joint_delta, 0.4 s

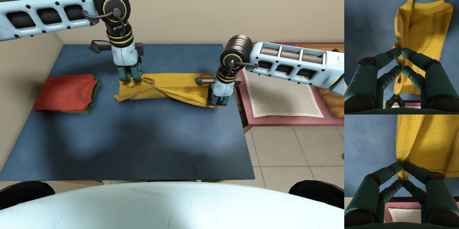R joints 83 47 -96 109 -98 81 -118, 441 -165 817, 0 0 -100, 100 0 0, 0, tips 18 -5 132, 19 10 132, -19 9 132, -19 -6 132. L joints 105 37 -103 101 -79 84 62, 467 126 922, 0 0 -100, 100 0 0, 0, tips 19 6 131, 19 -9 131, -19 -6 132, -19 9 132. Torso joints 627. Base. Head 0 62. Camera 119 0 1308, 47 0 -88, 0 -100 0

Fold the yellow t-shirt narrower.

R500499500499500500500501t500535474i500453459m500454459r500545457 L501499501495500501497500t500468477i500543462m500544459r500455460 B500500500
